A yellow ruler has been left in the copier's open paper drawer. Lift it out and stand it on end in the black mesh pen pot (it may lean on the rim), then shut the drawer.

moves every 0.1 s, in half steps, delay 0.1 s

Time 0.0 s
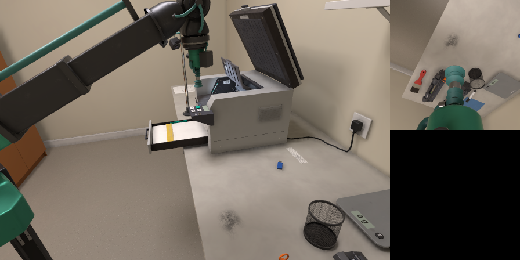C527 R501542393500600500559500581040e479503385

hold
R495508511
R488520530
R480532554
R473544573500498500500
R470552581
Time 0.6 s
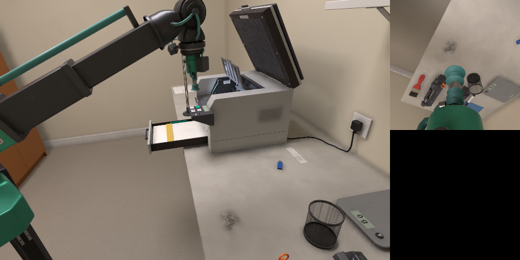C527 R498547401500600500559500581040e477507391

R468556584500498500500
R468554584
R466556583500498500500
R467554581500496500500
R467556581
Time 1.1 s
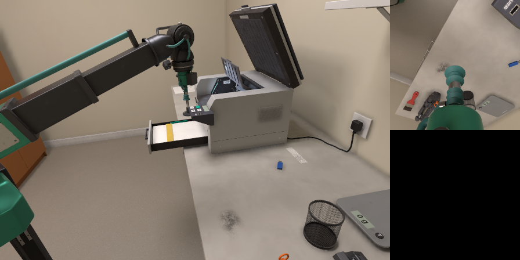C527 R489562424500600499557501582040e469520411

R466556580502498501500
R467558578
R465556577501496498500
R465558577
R466558576502498501500
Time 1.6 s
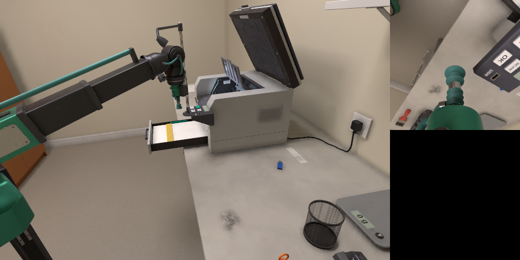C527 R479578446500600500555500584040e460534430

R465560577502498501500
R464558579500496500500
R463556576
R465556577
R466552580502498501500
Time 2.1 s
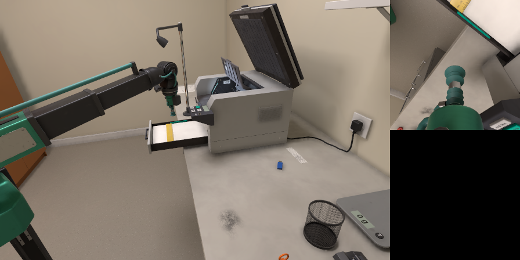C527 R470595467500600499553500585040e452548449

R465550582502496501500
R464546583
R463544588500498500500
R466540587
R466536590500498500500
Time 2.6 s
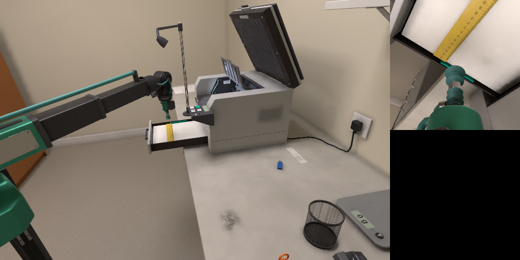C527 R460608491500600500551501586040e444560470

R466530590
R471522579
R476516563
R485510538
hold
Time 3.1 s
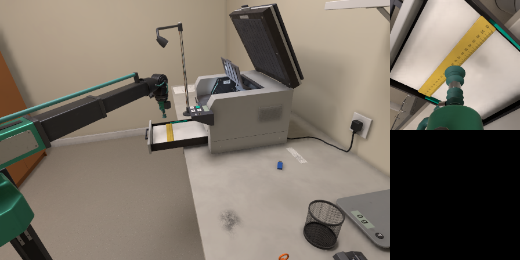C527 R452615511500600499550501586040e438567490

hold
R501498498
hold
R503504499500498500500
R510518495
R519536493
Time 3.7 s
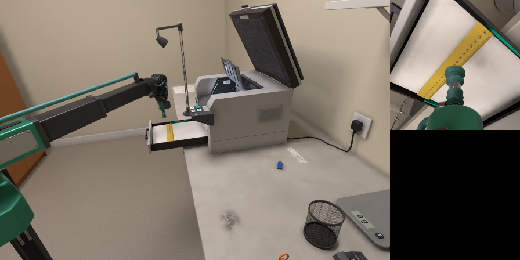C527 R452615512500600500550501587040e437567492

R522554495
R519562496501500498500
R509552496
R501536498
R500524500
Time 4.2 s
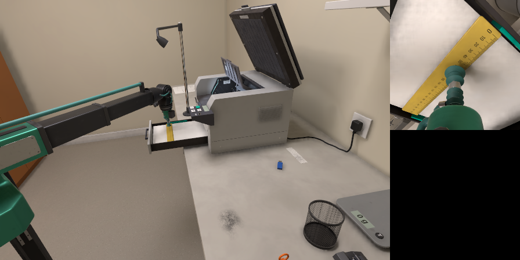C527 R456628511500600500550500587040e441579491

R500514500
R500504500
R500500500502500501460
hold
R500500500500500500500
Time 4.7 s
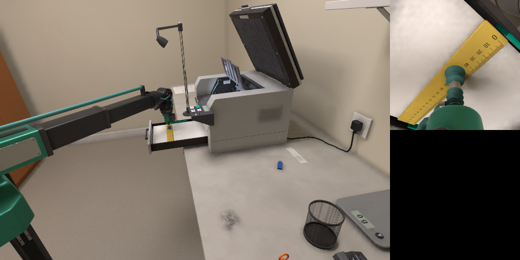C527 R456632511500600500550500587040e441582491

hold
hold
hold
hold
hold
R499482497
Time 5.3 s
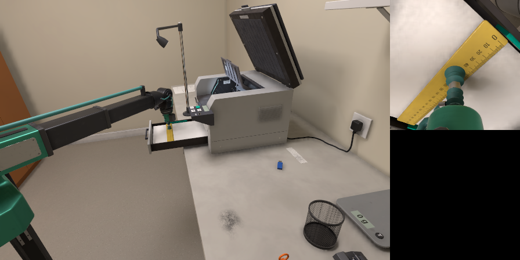C527 R456632511500600500550500587000e441583491

R502464494
R506440480
R511422464503502499500
R515416446508504498500
R520420432512506496500
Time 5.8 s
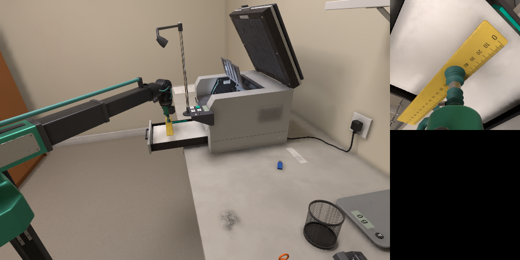C527 R458618505501600502551498586000e442572486

R521430423516508494500
R524436418518510495500
R525442416518510495500
R526446410519510493500
R526452410521510492500
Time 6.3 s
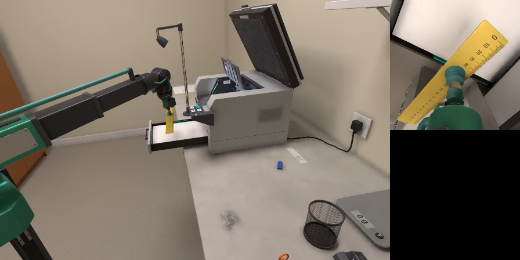C527 R464599483506598518557482580000e444555460

R529452407521512492500
R527456408521512492500
R530458408523512493500
R534460406524512492500
R539464409524512492500
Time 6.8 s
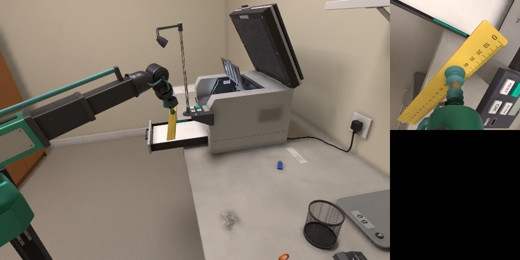C527 R472587458516591537563462567000e445547428

R542466411524512492500
R548468414524512492500
R554470411526514493500
R558474413526514493500
R563476417527514491500
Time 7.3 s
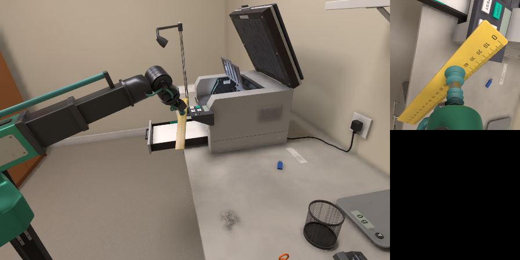C527 R485578433528579555567443548000e449545399

R568480420525514490500
R570484424524514492500
R573486426526514493500
R578488429527514491500
R583490429525514490500
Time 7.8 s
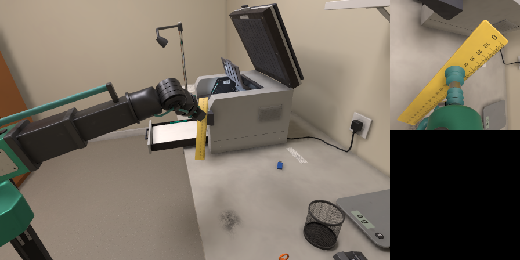C527 R502573414540563567567430526000e460547375

R584492435524514492500
R587496437524512492500
R588498440524512492500
R590500441523512493500
R589502443523512493500
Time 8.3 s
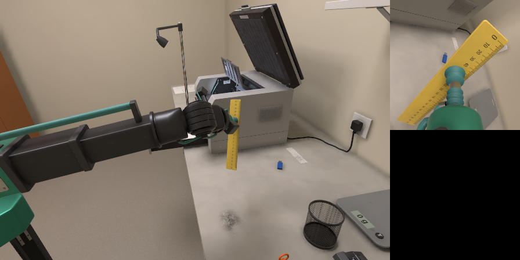C527 R528572395553540574562421498000e476554357

R591502442521512492500
R586504443520512494500
R587502442520512494500
R586502439519510493500
R585504438518510495500
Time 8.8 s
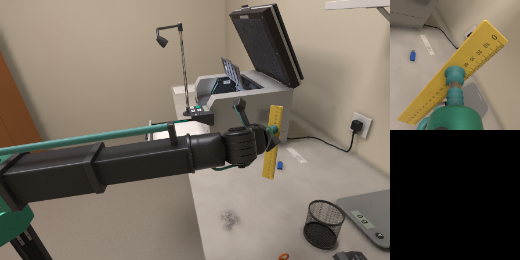C527 R553572379563521574556421476000e495563343

R586506436518510495500
R584506435515508495500
R582508431509506496500
R575508431506504499500
R558508442
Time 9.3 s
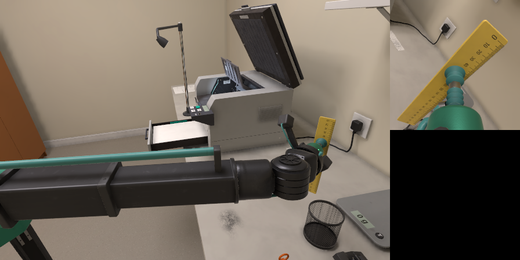C527 R575574360569509572550422462000e515570328

R541506458501500498500
R521502478
hold
hold
hold
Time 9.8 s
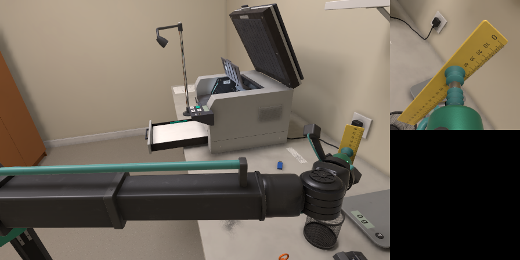C527 R583575353569508572549422461000e525571320

R496524500
R494548501499500502500
R500572504
R506584509
R506586509
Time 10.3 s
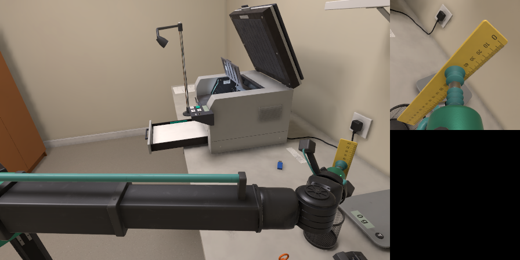C527 R582587354569509571550423461000e524579320

R504576505
R502556501
R502540501
R500526500
R500516500
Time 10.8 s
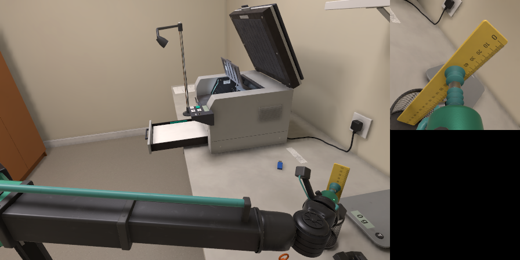C527 R583604355569509571550423461000e525596321

hold
R500502500
hold
hold
R500500500500500500530
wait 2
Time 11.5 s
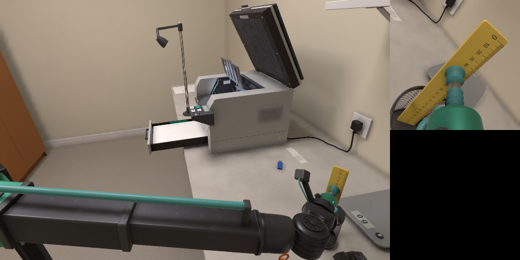C527 R583605354569509571550423461000e525598321

hold
hold
hold
hold
hold
R476498497
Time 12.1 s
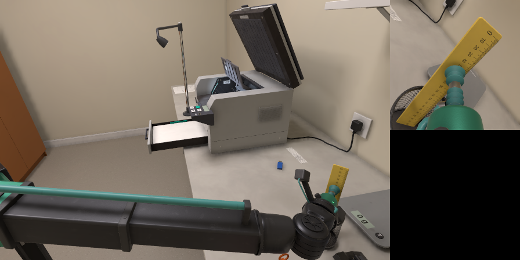C527 R583605355569509571550423461040e525598321

R450496497500502500500
R427494510501504498500
R411496529503508499500
R404496543503510499500
R406496551504510498500
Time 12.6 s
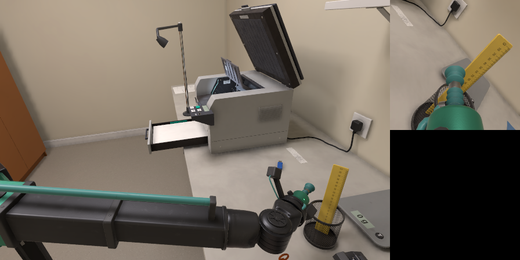C527 R566604358573508568548423458040e509597324

R412496553504510498500
R413496554503510499500
R413496554502510501500
R414498557502510501500
R414498561502510501500
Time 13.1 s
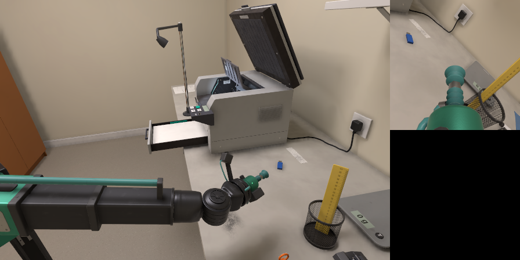C527 R542603373579506561543424452040e482597340

R414498561502510501500
R416502558502510504500
R413504558502510504500
R416504558500510504500
R413504558498510506500
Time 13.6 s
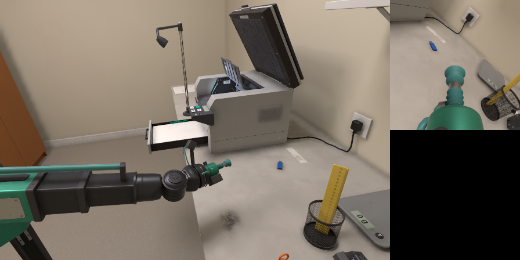C527 R518604389584507553540426446040e456596357

R416506558500508507500
R415510560499508509500
R413512558497506508500
R414512557496506510500
R414516557497506512500
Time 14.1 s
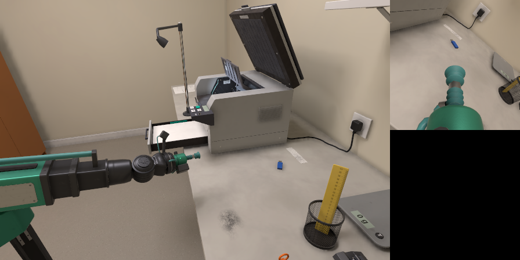C527 R494606405588514546541428444040e432595372

R415518555495504511500
R420520551495502511500
R424520549495500511500
R425522552494500513500
R419524553491500513500
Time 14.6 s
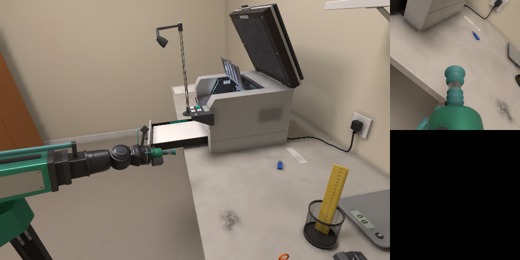C527 R472611419587525543547430446040e411593385

R416526553491498513500
R415528555491496513500
R417528559491496513500
R421530561491496513500
R424532563489494514500
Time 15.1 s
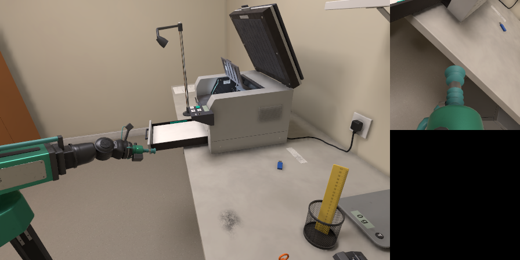C527 R450618435582539541556432453040e394593397

R428534568489492514500
R437534569491492511500
R446532570489492510500
R461530565492494509500
R474528559493496507500
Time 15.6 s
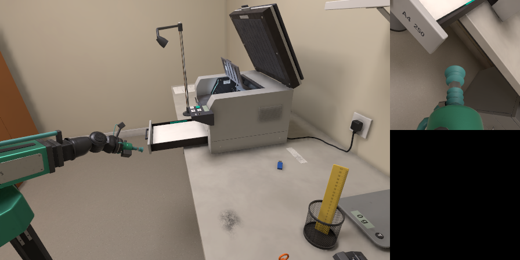C527 R432627454575552542566434464040e382596412

R486524555495496504500
R494520551498494503500
R501518543
R507516538499496502500
R515510529
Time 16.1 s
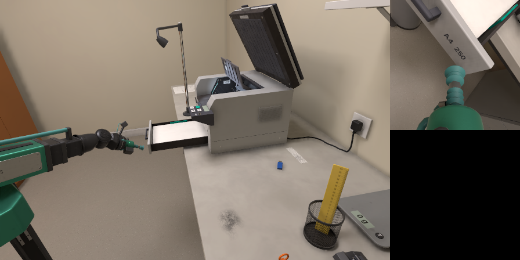C527 R429633467571556543570436468040e382600425

R526504514
R536500506
R541498507
R551498509
R569500511
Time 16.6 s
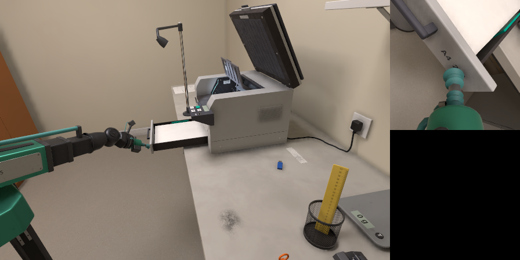C527 R438634471571556543570436469040e389601430

R584502513
R599500516
R604500516
R605500517
R608500517
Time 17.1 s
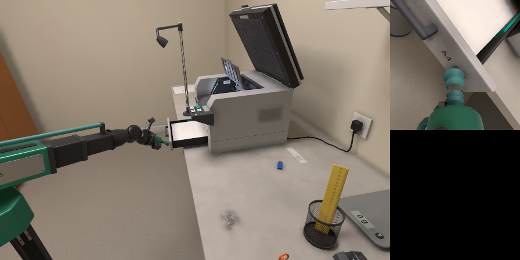C527 R462634475571556543570436469040e410602435

R608500517
R601500517
R594500517
R581500514
R563502509
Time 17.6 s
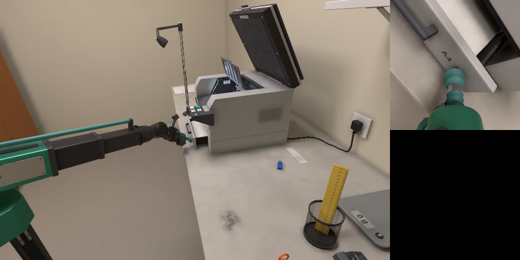C527 R490634480571556543570436469040e436602441

R548500507
R535498505
R526498504
R521500504
R517500504
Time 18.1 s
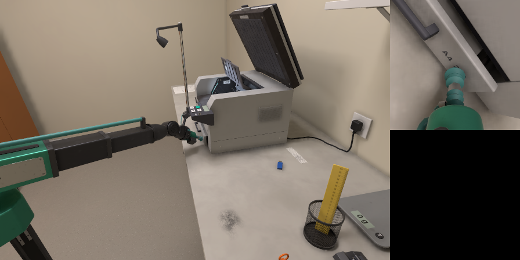C527 R500634481571556543570436469040e447602444

R515500502
R513500501
hold
hold
hold
R497500501
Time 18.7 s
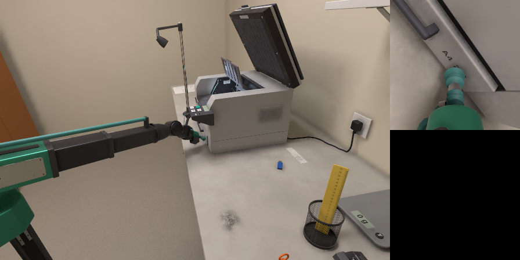C527 R503634482571556543570436469040e451603445

R478494498
R457486494
R436468488
R429456488
R442456491
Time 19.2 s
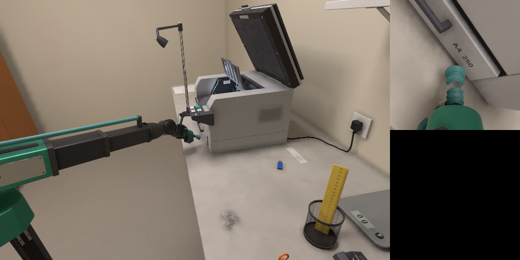C527 R495630480571556543570436469040e442599443

R462464492
R482478495
hold
hold
hold
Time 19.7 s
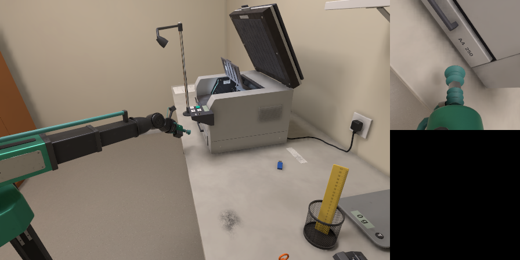C527 R485623479571556543570436469040e434592441

hold
hold
hold
hold
hold
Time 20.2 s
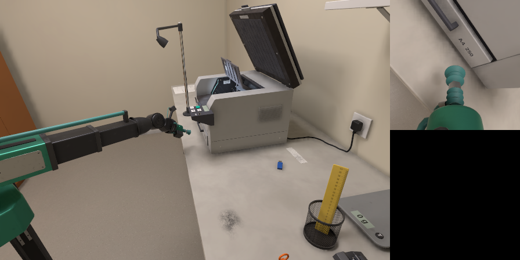C527 R485623479571556543570436469040e434592441

hold
hold
hold
hold
hold
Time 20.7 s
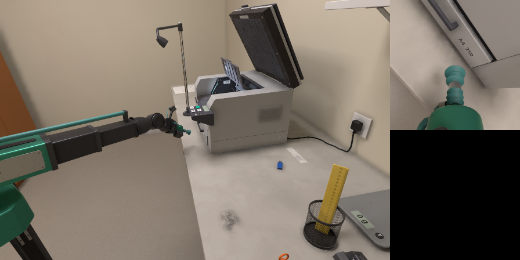C527 R485623479571556543570436469040e434592441

done
